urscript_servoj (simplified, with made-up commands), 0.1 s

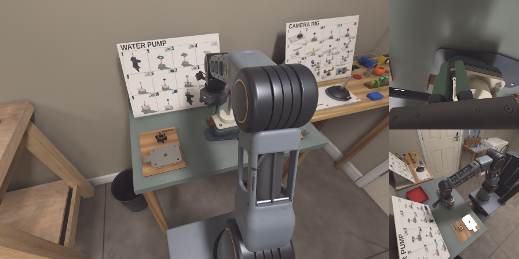R joints 7 20 97 0 63 146, 517 -52 100, 0 0 -100, 47 -88 0, 9. Torso joints 424. Base. Head -14 49. Camera 16 147 590, 64 -16 -75, -25 -97 0
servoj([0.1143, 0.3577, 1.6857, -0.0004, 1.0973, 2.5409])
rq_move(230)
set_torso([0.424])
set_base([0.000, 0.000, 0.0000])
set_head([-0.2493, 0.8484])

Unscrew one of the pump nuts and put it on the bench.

servoj([0.1036, 0.3404, 1.7109, 0.0001, 1.0897, 2.0186])
rq_move(255)
set_base([0.000, 0.000, -0.0001])
